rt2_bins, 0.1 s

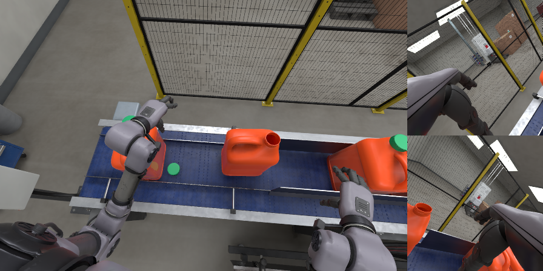R 460 -302 922, 43 0 -90, 90 0 43, 96, tips 15 -12 123, 26 105 124, 5 106 125, -16 106 122, -40 102 103. L 461 297 911, 40 2 -92, -92 -2 -40, 96, tips 15 11 124, 25 -99 126, 5 -104 125, -11 -40 66, -27 -38 60. Base. Head 26 66. Camera 214 26 1497, 37 18 -91, 43 -90 0

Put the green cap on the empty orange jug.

0 128 128 128 128 128 128 0 128 128 128 128 128 128 128 128 128 128 128 128 128 128 128 125 126 117 131 135 133 0 128 128 128 128 128 128 128 128 128 128 128 128 128 128 128 128 128 128 128 128
